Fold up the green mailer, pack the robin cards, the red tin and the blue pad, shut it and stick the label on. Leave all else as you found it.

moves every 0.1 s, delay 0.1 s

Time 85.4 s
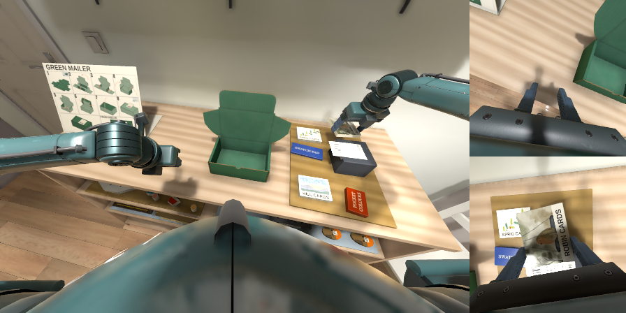C550 R605600367500595531600500499086e623535277 L449597327500587550600500500039e378545278 E499549

R462497465500481501500
R463496465500481501500e509496482
R463497465500481500500
R462497465499481500500
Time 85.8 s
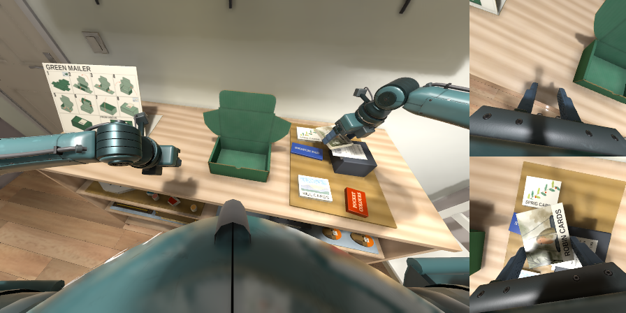C550 R591599354493595530597500524086e627534270 L449597327500587550600500500039e378545278 E499549

R461498466499481501500
R460498468499482501500
R457498473500482501500
R454499478500483500500
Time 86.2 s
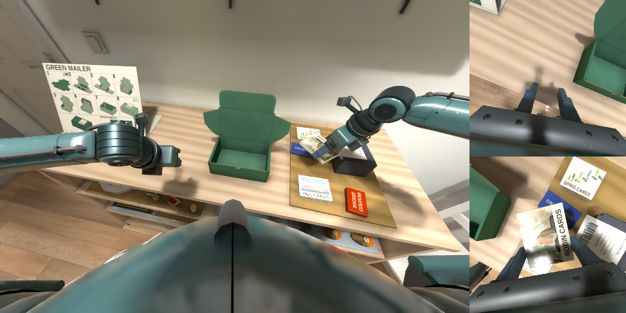C550 R574598339485595527587500550086e628535266 L449597327500587550600500500039e378545278 E499549

R452501485500483500500e487494524
R450502493500483501500e484494530
R451503503499482501500
R453505510499482500500
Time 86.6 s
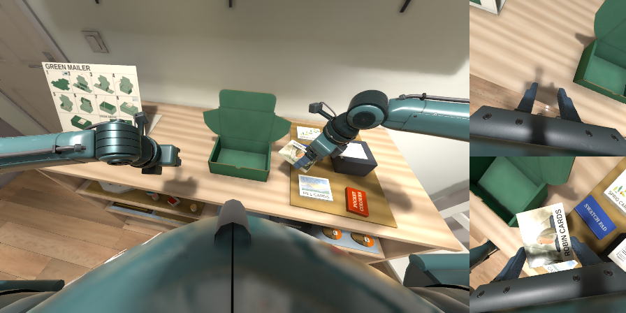C550 R553598332479595522571499571086e624533276 L449597326500587550600500500039e378545278 E499550

R454506517500482500500
R455506520500482501500
R455506521500482501500e463502534
R455506521500481500500
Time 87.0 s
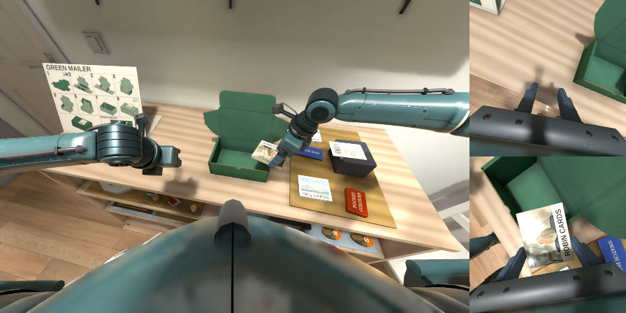C550 R532601339474595515549500587086e610534293 L449597326500587550600500500039e378545278 E499549

R455505522501481500500
R458505520500483501500
R474503512500490501500
hold
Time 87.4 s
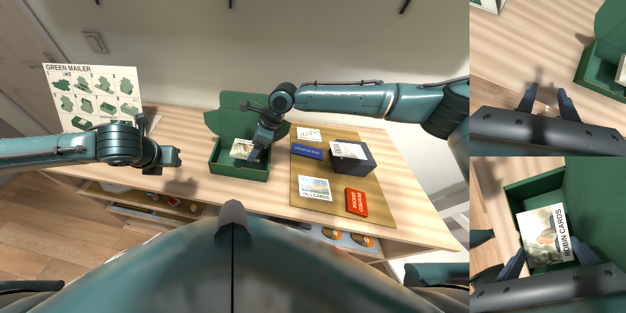C550 R511604348470595506521501598086e590538307 L449597326500587550600500500039e378545278 E499549

hold
hold
R501519501501500500500
R500539502e495517502
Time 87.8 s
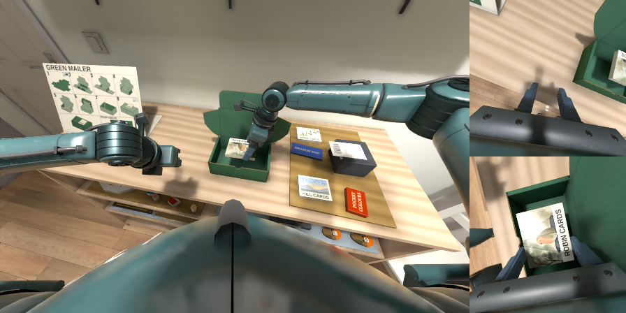C550 R511604349470595506520500598086e590538307 L449597327500587550600500500039e378545278 E499549

R500543501500500501500e495519501
R500535501e495516501
R501527500e495514501
R500519499500500500511
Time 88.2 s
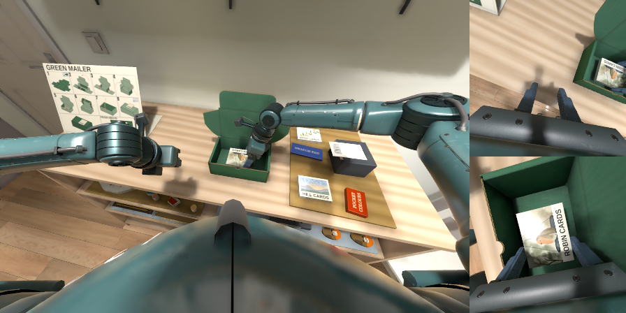C550 R511621350470595506520500598086e587545307 L449597327500587550600500500039e378545278 E499549

R500509499
hold
hold
hold
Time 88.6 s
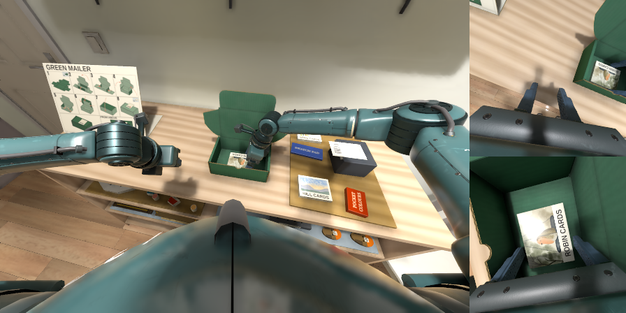C550 R511626350469595507520500598097e587548307 L449597327500587550600500500039e378545278 E499549

hold
R500479500
R500459500
R502453499500499499500
R507460496500497499497e510477497
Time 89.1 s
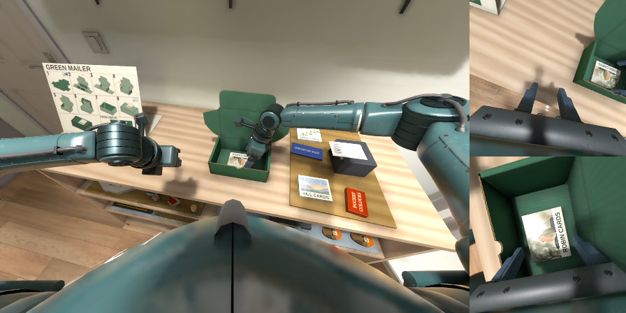C550 R511614349470595507520500598097e589542307 L449597327500587550600500500039e378545278 E499549

R516472490500492498500
R527485483501487497497
R534493479502484497500
R538498478502483497497
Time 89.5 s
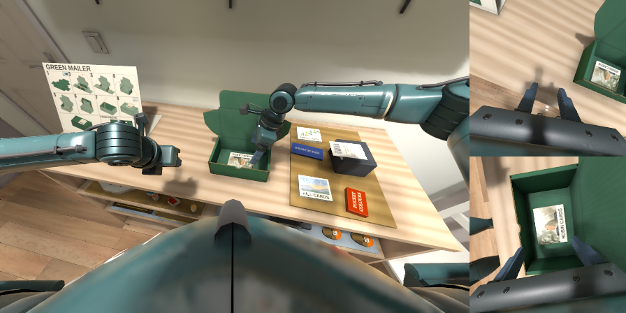C550 R520603344472596504506497600091e599536301 L449597326500587550600500500039e378545278 E499549

R540500477501482496500
R540500477501481496497
R539499477501482496500e526495476
R539499477501482496497e524494475
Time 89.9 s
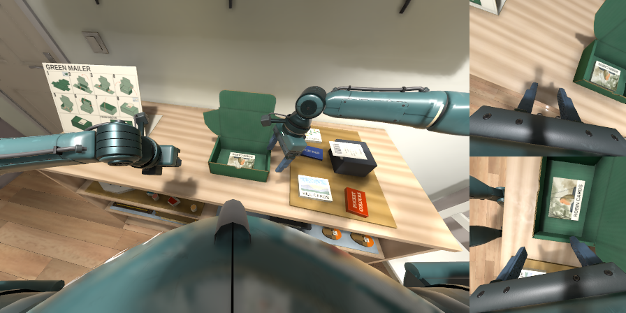C550 R535603335476597501481495598085e609536294 L449597326500587550600500500039e378545278 E499549

R540499478502482496500
R541500480502482496497
R542500483501482496500
R542500485501482496497
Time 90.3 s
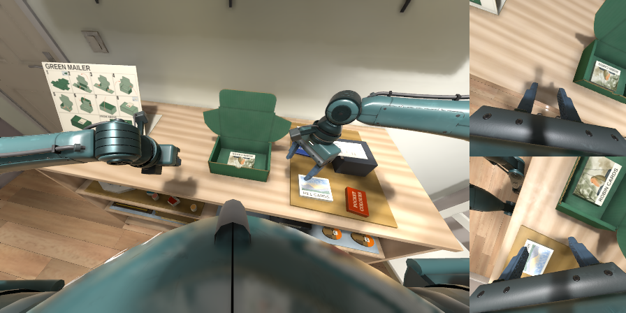C550 R553602325483598499455493589079e620534281 L449596326500587550600500500039e378545278 E499550

R543499488502482496500
R544499489502482496500e515498469
R544499490501482496500
R544499491501481496500
